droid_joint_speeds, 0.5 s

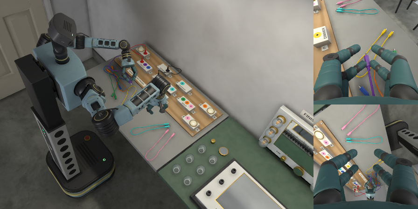R joints 44 123 -32 116 -56 90 30, 309 -440 303, 5 12 -99, -92 40 0, 31, tips 19 -24 131, 19 24 131, -19 24 131, -19 -24 131. L joints 53 23 -62 80 106 -73 17, 438 -55 105, -34 -75 -58, -91 41 0, 20, tips 19 18 131, 19 -18 131, -19 -6 128, -19 16 131. Torso joints 686. Base. Camera -333 -1087 1500, 44 44 -79, 77 -64 7

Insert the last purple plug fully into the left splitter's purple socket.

[0.01, 0.01, 0.00, 0.01, 0.00, 0.00, 0.00, 0.72, 0.000, 0.000, 0.000, 0.000, 0.000, 0.000, 0.000, 0.000, 0.000, 0.000, 0.000, 0.000, 0.60, -0.31, -0.10, -0.60, -0.15, -0.61, -0.29, 0.82, 0.000, 0.000, 0.000, 0.000, 0.000, 0.000, 0.000, 0.000, 0.000, 0.000, 0.000, 0.000, 0.000, 0.000, 0.000, 0.000]
